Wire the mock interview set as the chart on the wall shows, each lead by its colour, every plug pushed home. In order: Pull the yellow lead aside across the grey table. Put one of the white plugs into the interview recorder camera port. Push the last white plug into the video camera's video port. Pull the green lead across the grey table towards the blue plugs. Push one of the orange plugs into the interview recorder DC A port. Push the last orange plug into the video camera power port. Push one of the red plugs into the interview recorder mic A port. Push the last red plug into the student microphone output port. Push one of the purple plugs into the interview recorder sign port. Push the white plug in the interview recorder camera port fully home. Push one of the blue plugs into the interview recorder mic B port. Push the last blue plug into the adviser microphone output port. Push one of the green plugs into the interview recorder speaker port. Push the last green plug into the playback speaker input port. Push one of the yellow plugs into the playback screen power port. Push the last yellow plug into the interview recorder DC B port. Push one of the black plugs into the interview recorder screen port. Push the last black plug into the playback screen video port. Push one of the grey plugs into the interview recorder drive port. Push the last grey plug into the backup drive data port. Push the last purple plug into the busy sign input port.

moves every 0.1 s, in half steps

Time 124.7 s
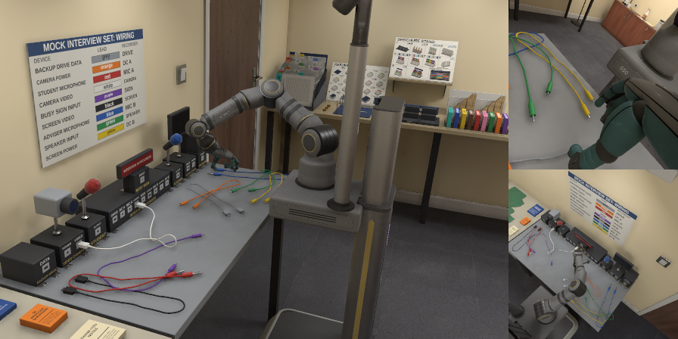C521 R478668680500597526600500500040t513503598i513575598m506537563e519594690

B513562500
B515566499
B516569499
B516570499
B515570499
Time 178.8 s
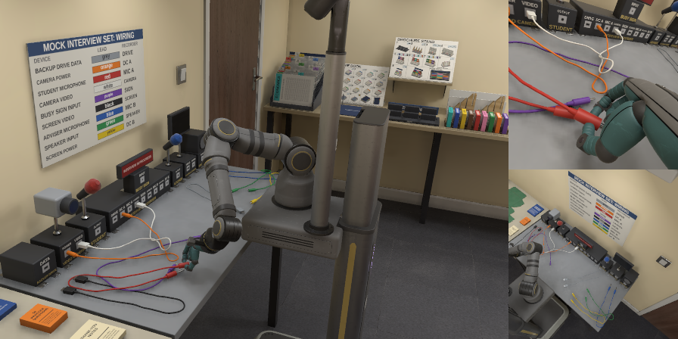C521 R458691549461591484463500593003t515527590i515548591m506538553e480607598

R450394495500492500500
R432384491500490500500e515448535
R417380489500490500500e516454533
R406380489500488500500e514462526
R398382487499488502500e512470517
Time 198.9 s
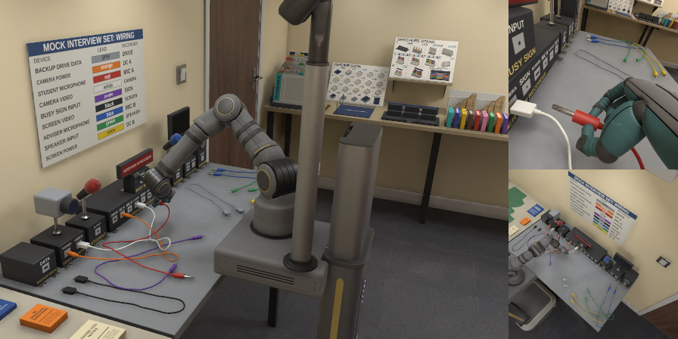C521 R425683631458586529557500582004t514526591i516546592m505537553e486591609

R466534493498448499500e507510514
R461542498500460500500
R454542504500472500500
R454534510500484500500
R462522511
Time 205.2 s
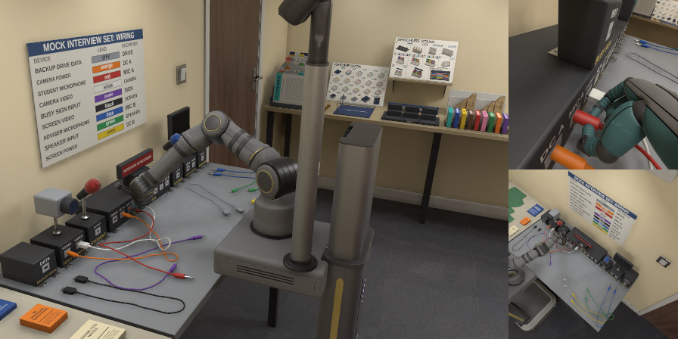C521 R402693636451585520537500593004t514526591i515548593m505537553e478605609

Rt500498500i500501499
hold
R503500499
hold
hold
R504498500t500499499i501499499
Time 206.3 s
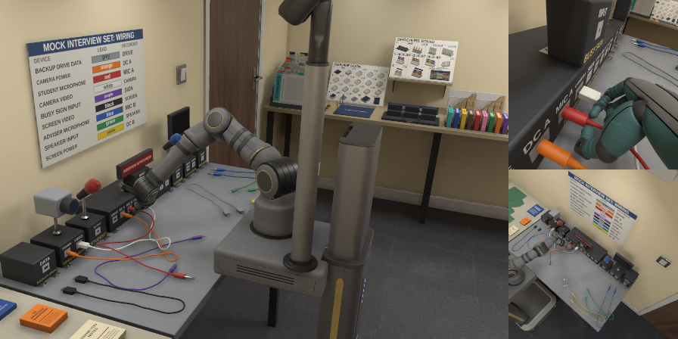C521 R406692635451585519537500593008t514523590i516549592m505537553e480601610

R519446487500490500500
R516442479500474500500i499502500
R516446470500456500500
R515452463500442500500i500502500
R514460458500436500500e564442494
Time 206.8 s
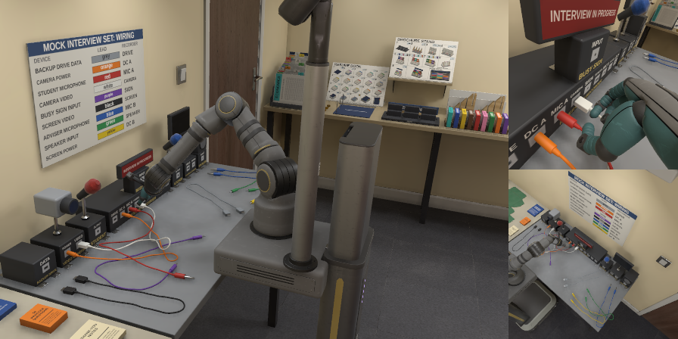C521 R410680629447585508515500599004t514527591i515551592m505536562e489588608

R514468458500434500500e561454497
R513476457500434500500e555464499
R511482457500434500500e553472500
R512486455498434499500e550482505
R512490455498434499500
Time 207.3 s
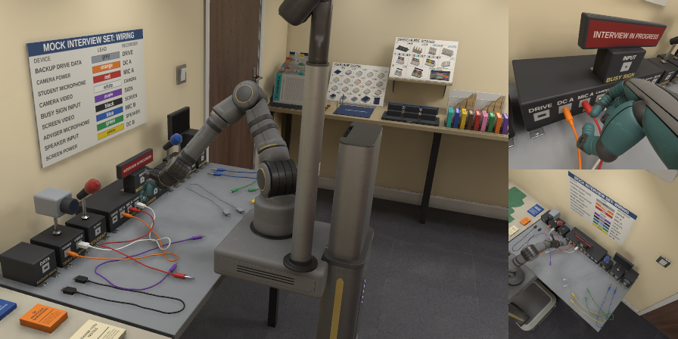C521 R413674618450585481464499593004t514527591i515551592m505536562e502580608

R516490455498432499500
R518492451500432500500
R520492450499434502500
R521494448497434501500
R524494447497434501500
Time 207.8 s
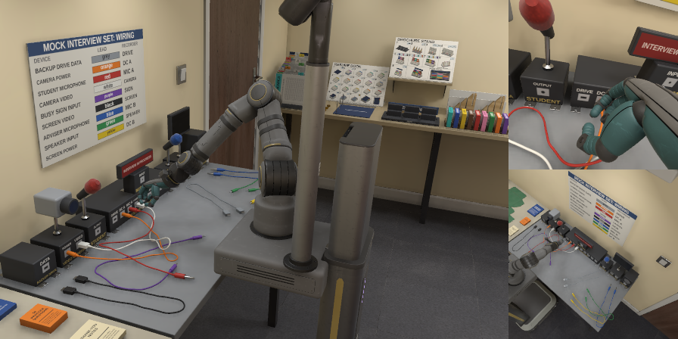C521 R417673607465585461426500567004t514527591i515551592m505536562e513581613

R523494444497434501500
R524496441497434501500
R523498438497434501500
R523498438500432500500
R524498436500434500500
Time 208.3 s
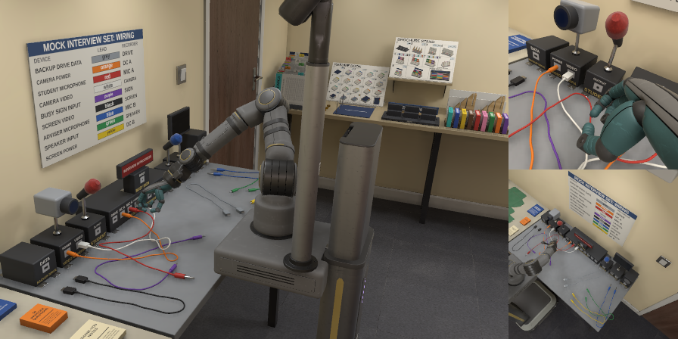C521 R424672591492585448401500516004t514527591i515551592m505536562e518588620

R524500436498434499500
R524502436498434499500
R523504438498434499500
R523504438498434499500
R524504441498434499500
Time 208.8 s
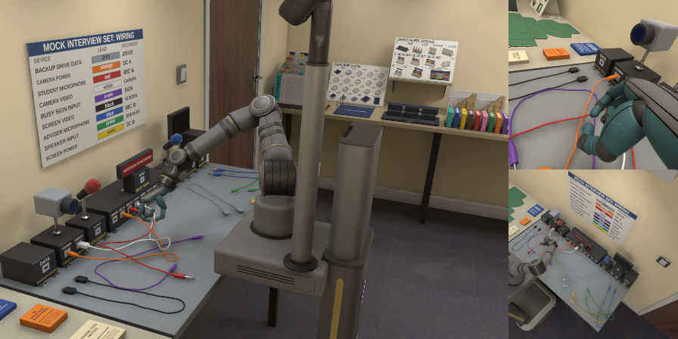C521 R431672577519585450407500464004t514527591i515551592m505536562e512595624

R524506441498434499500
R524510441500434500500
R523512440500434500500
R522514442500434500500
R524518443498436499500
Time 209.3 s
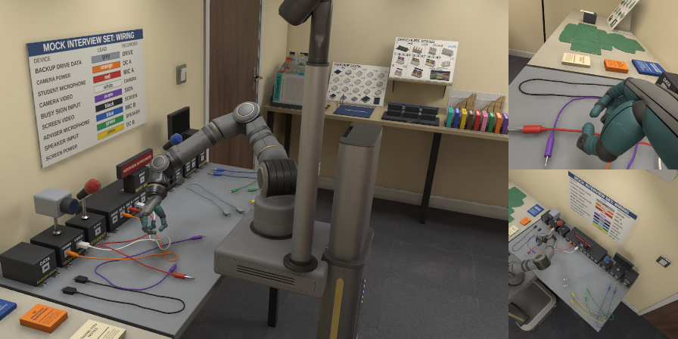C521 R438675564542584466437500422004t514527591i515551592m505536562e499601623

R522524446500440500500
R522528451500444500500
R518532455500454500500
R517536462501466498500
R513540471500480500500
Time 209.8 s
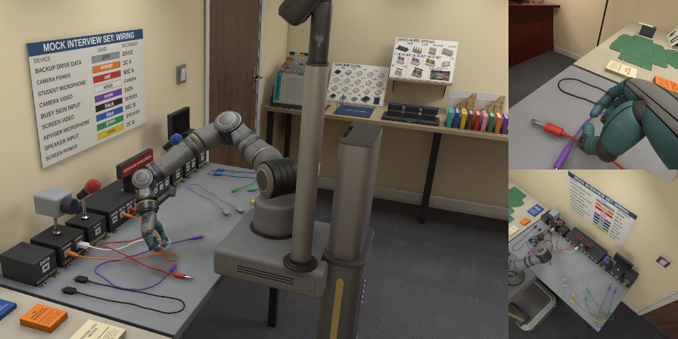C521 R442681554552584484471500404004t514527591i515551592m505536562e485608617

R509540480500490500500
R504530491
R502516496
hold
hold
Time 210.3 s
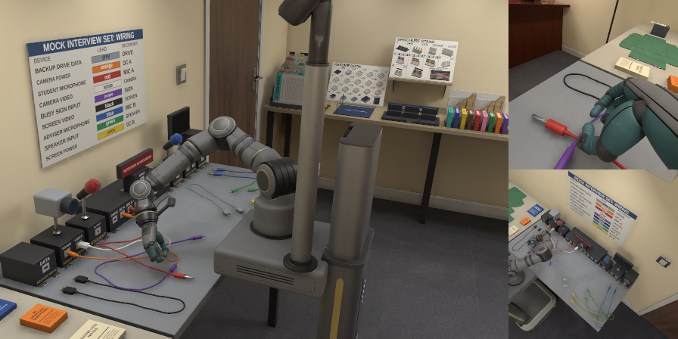C521 R444688551553584488478500403004t514527591i515551592m505536562e482611616

hold
R519504497t500497500i499503500
R538512493t500493500i499507500
R550528492
R548542491500502500500
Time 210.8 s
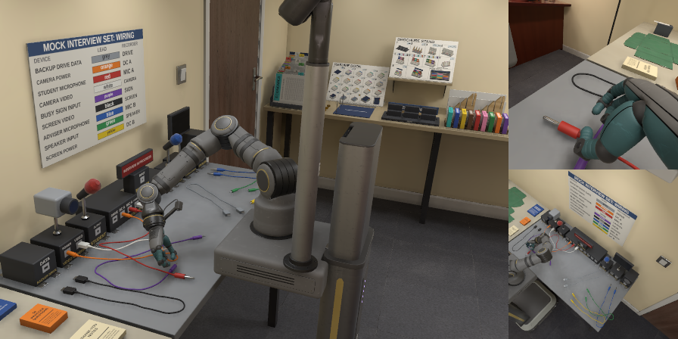C521 R450691549553584488477500403013t514521591i514557592m505536562e484610617

R536550492
R521550496500502500500
R510540498
R504530500
R502518501
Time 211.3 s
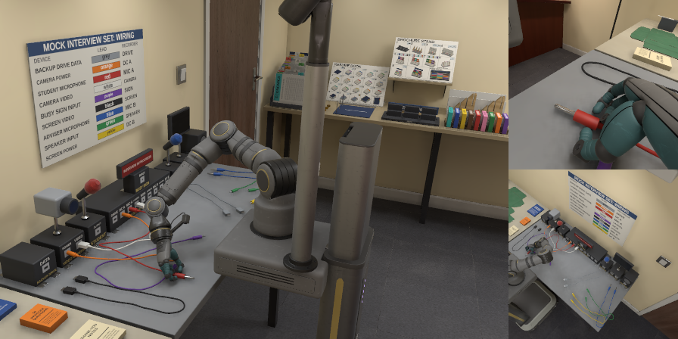C521 R454700548553584487476500403014t514521591i514558592m505536562e483615618

hold
hold
hold
Rm500500501
Rt500505500i500495500
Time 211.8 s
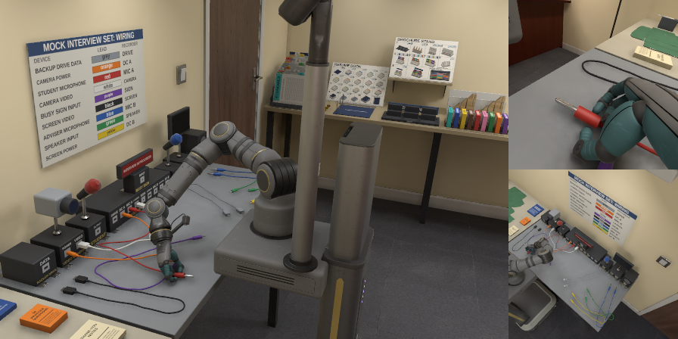C521 R454701548553584487476500403014t514521591i514558592m505536562e483616618

hold
Ri501495500
Ri501495500
Ri501495500
Rt500502500i500499500
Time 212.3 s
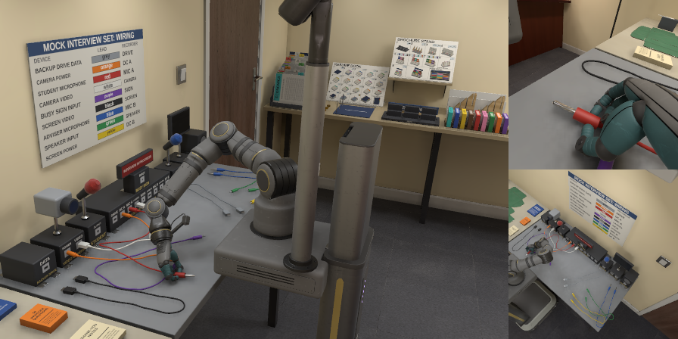C521 R454701548553584487476500403006t514525591i515551592m505536562e483616618

Rt500499500i500499500
Rt501505497i501493496m500500499
Rt502512494i503486492m500500497
Rt502517491i503483489
R500498500t502514493i503487492m500500497
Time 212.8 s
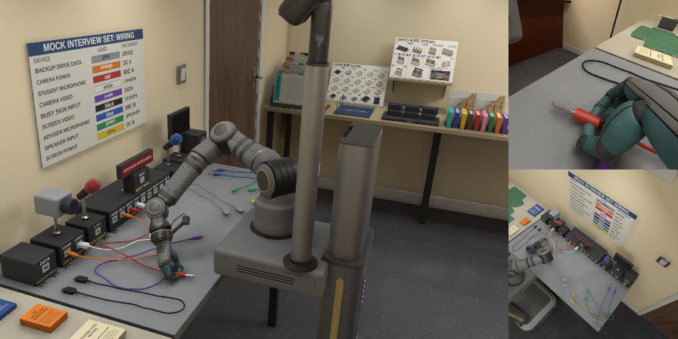C521 R454701549553584487476500403003t515527590i516548591m505536559e483616618

Rt501511495i502490495m500500497
Rt501507497i501493497
R499498502m500500497
hold
R499498502m500500498
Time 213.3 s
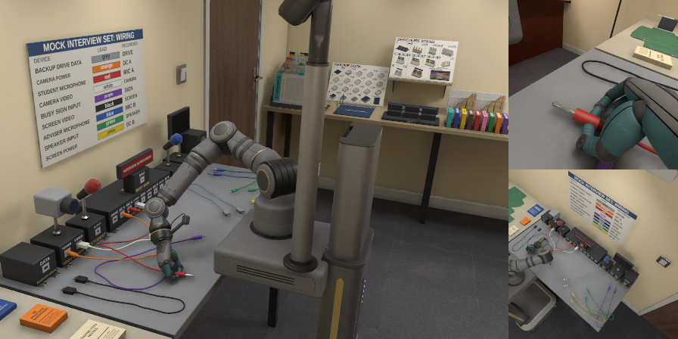C521 R454701549553584487476500403004t515526590i515548591m505536555e483615618

R497488501500502500500
R495470502500504500500m500501498
R487456501500514500500
R475452493500530500500
R463452490500546500500
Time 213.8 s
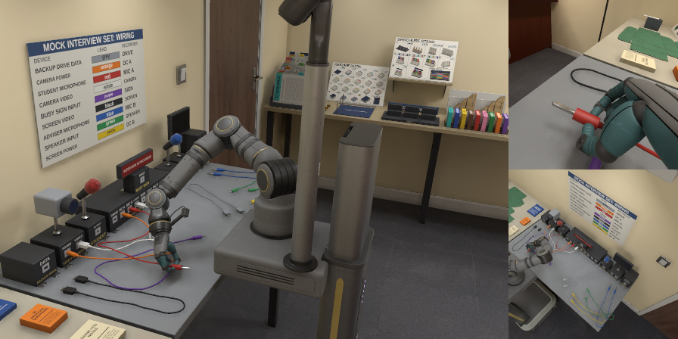C521 R452694548551584483468500405004t515526590i515548591m505537553e485611619

R453456488500556500500
R449460490500562500500
R446466493500564500500t501509496i502492496
R445472499499564502500t501511495i502490494
R444478503499564502500t501510496i502491495
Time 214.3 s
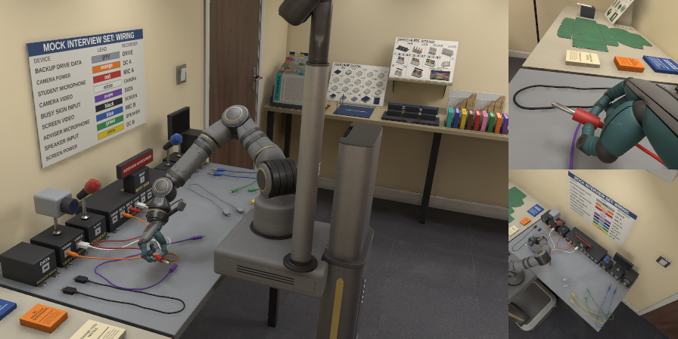C521 R440686545538584462429501430004t515526590i516548592m505537553e492603620

R444482508499566502500t501511495i501490494
R444486512500566500500t501512494i502488493
R446488517500566500500t502514493i503487492
R446490522500564500500t502516492i503486491
R447490524501564503500t502517491i503484490
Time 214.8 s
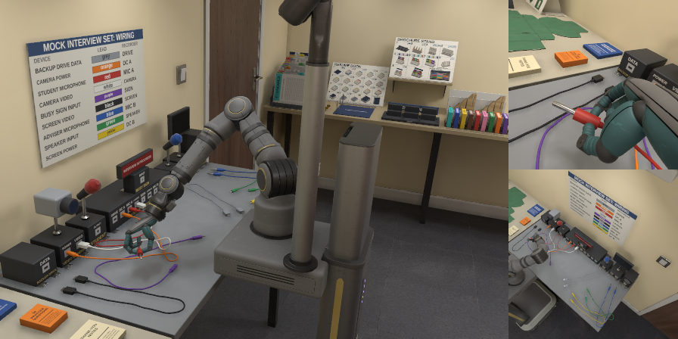C521 R425682548512584448402501479003t514527590i515548591m505537553e494595617

R447492529501564503500
R452494533502566501500
R454496539502566501500
R456496539502566501500
R457498542502564501500
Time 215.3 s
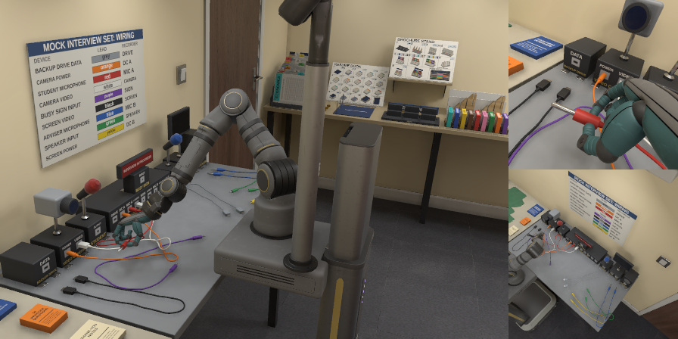C521 R414681555487585449403500525003t514527590i516548591m505537553e490587608

R460498545502564501500
R463500547503564499500
R470500548501566498500
R474502548501566498500e471500467
R479502546502566501500
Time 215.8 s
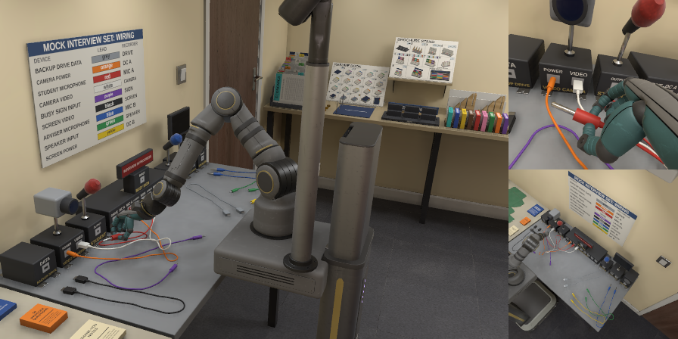C521 R406681566464585462428500569003t514527590i516548591m505537553e485584599

R485506544503566499500
R487506543501564498500
R493508541501564498500
R497510540501564498500
R501512538501566498500
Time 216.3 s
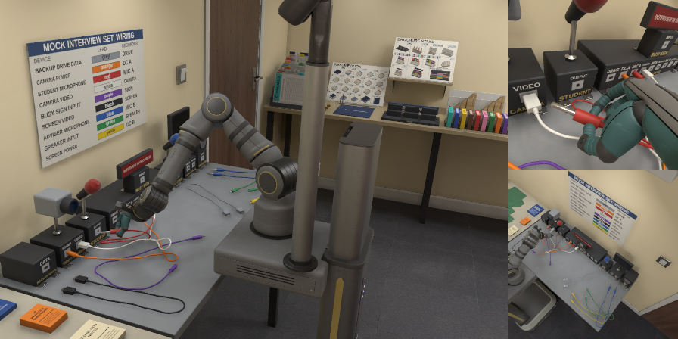C521 R403683578450586487476500597003t514527590i516548591m505537553e478587594

R504516535501566498500e464538488
R508520530500564500500e463544490
R510524526500560500500
R507526523501554498500t504513493i502488492m500501499
R496526523501544498500t503509496i501492495
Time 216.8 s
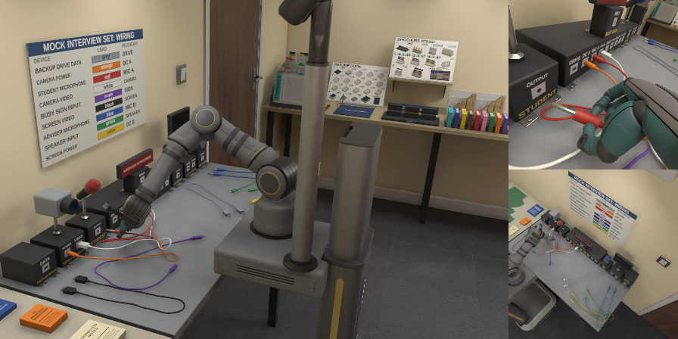C521 R404688585450586512523500597004t514527590i515548591m505538553e470596591

R480526524501532498500t503507497i501493497
R470524524500518500500
R465520519i501492496
R472512514t501509496i502490494
R483506508i501491494
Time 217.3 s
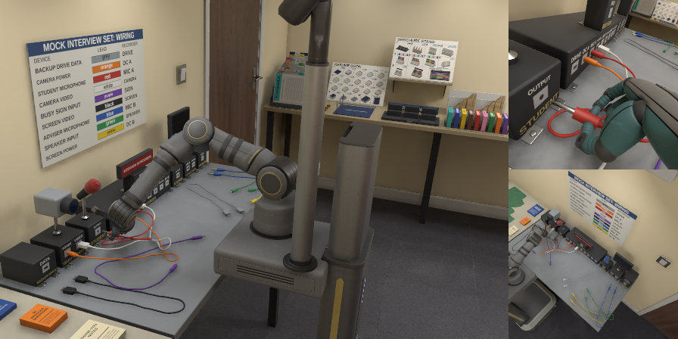C521 R398692589452586517534500594004t516527590i516549592m505538552e465604589

Rt500507497i500492495
hold
hold
R498500505500496500500
R494502508500492500500
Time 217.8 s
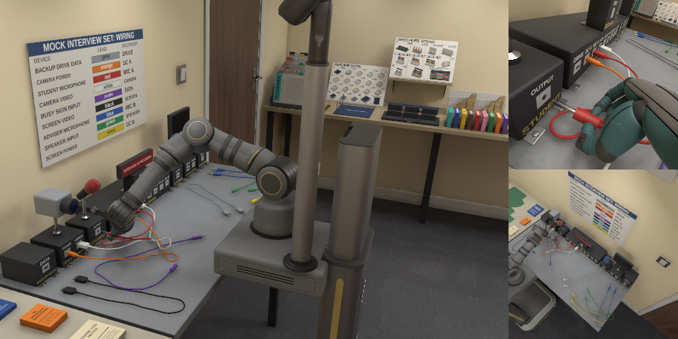C521 R397693590452586517533500595004t515527590i515548592m505538552e465605589

R492502512500490500500
R491504511500490500500
R490504513500490500500
R490504513500490500500
R493502510500492500500
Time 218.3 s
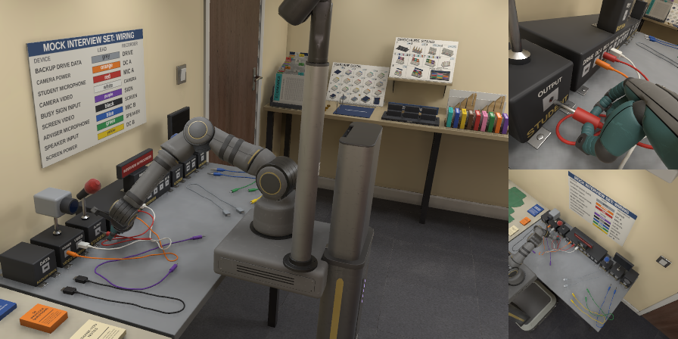C521 R395694592451586513525500597004t515527590i515548592m505538552e465605591

R492500507
R491498505
R491498505
hold
hold
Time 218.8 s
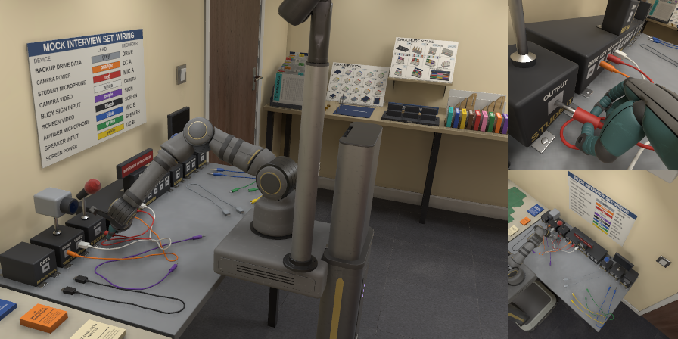C521 R393694593451586512524500597004t515527590i515548592m505538552e465605591

hold
R496498500
R491498500
R484498502
R481496503
R476496505
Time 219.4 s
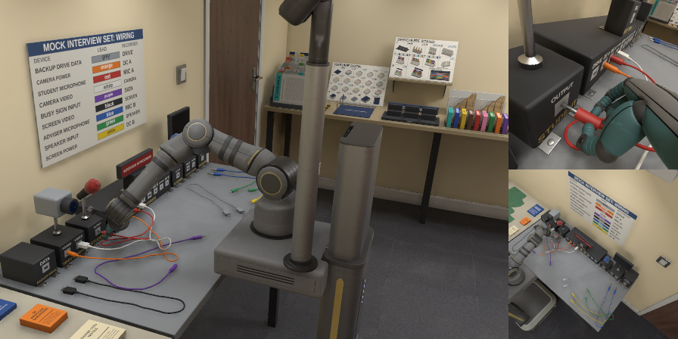C521 R391694593451586512524500597004t514526590i515548591m505538552e465606590

R473496507t501509496i502491495
R477498507t501511495i502489494
Rt502513494i503488493
R487498505t503515493i502486491
R485500504t503516492i501484489
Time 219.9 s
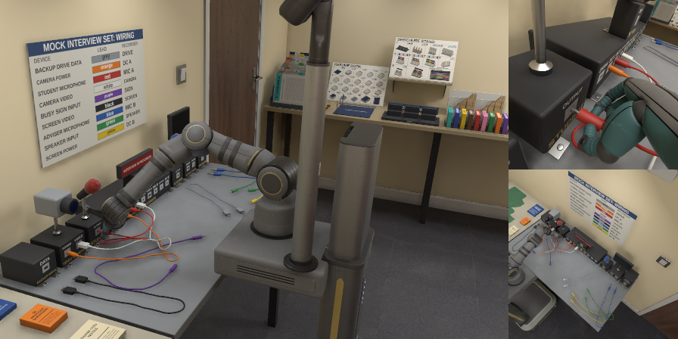C521 R389693593451586512524500597004t513527589i515548591m505538552e464608589

R485500504t504517492
R482500505
R482498505t504516493i503483489
R480500504
R483498503
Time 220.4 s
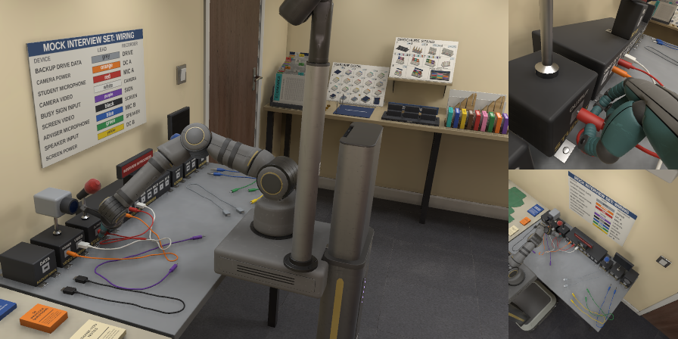C521 R387693594451586513524500597004t513527589i516549591m505538552e463609589

R483498503
R486500502
R486500502
R484500502
hold
hold
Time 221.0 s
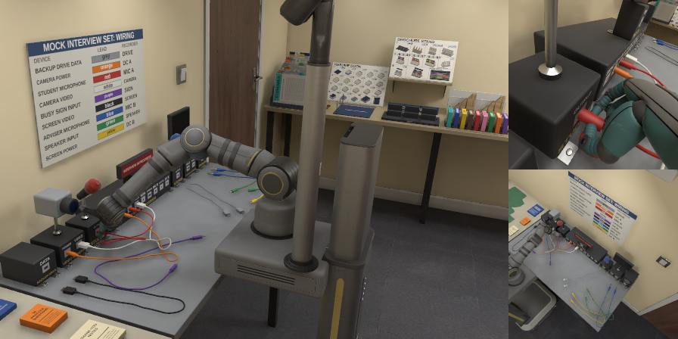C521 R386693594451586513525500597004t513527589i516549591m505538552e463610588

hold
R491500500
R499500497
R504500495
R507500494
hold
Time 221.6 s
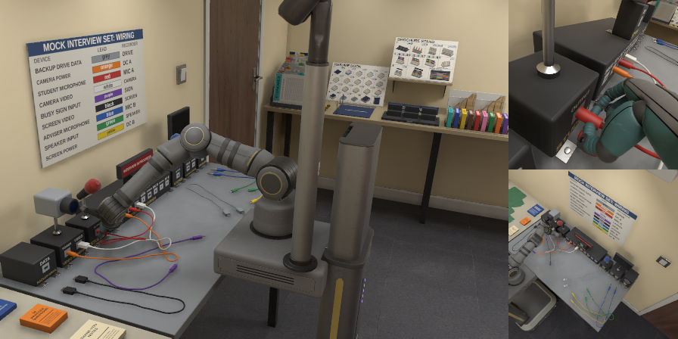C521 R386693594451586513524500597004t514528589i516549592m505538552e463609589

R504498495
hold
hold
hold
R502498501
hold
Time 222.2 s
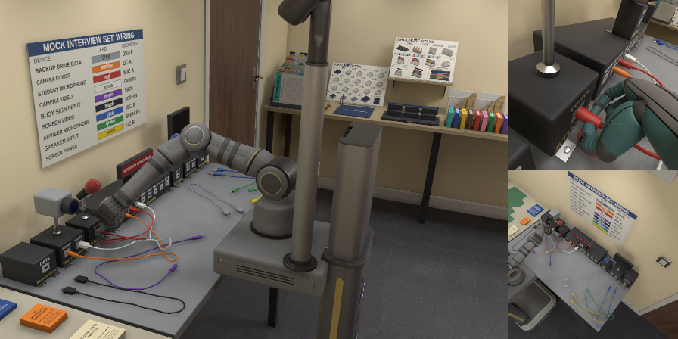C521 R386693594451586512524500597003t515528590i516549592m505538552e463609589

Rt501516491i503483488
hold
R502498501
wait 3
Rt501515492i503483489
R503500499t500508497i501491496
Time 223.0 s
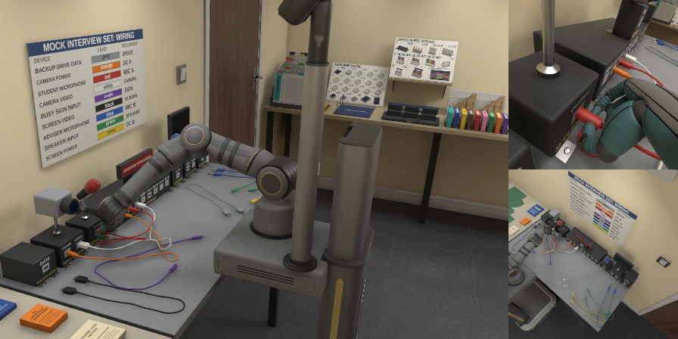C521 R386693594451586512524500597003t514528589i516549592m505538552e463609589

R503498497t500499500i500499500
R504500495i500501500
Rt500499499i500501499
Rt500498500i500501499
Rt500497500i500502499
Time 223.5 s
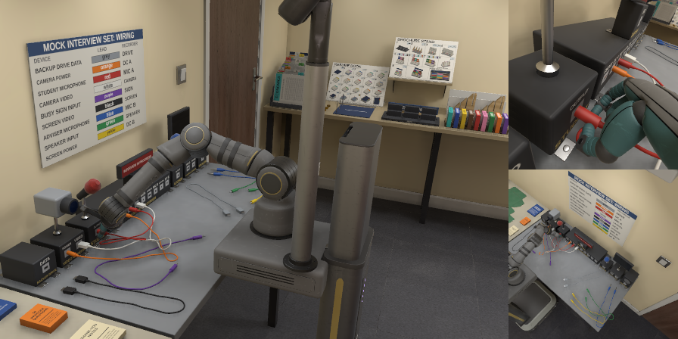C521 R387693593451586512524500597007t514526589i515552592m505538552e463609589

Rt499494500i499507499m500499504
Rt500497500i499507499m500498506
Rt500499501i499504500m500499507
Rm500500506
Ri500499500m500500504
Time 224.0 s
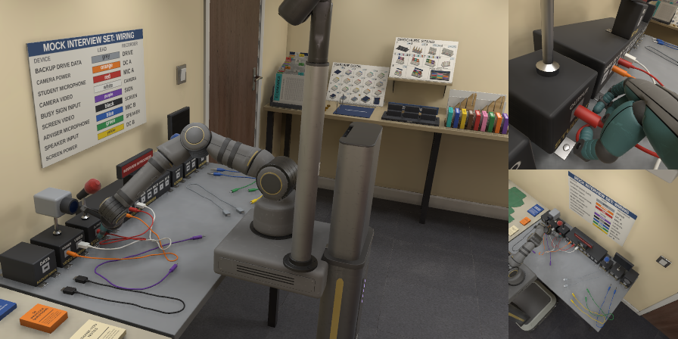C521 R387693593451586512524500597014t514522590i514558592m505537559e463609589

R502498501
Rm500500502
Rm500500502
R505488498m500500502
R515470496
R535450491500506500500
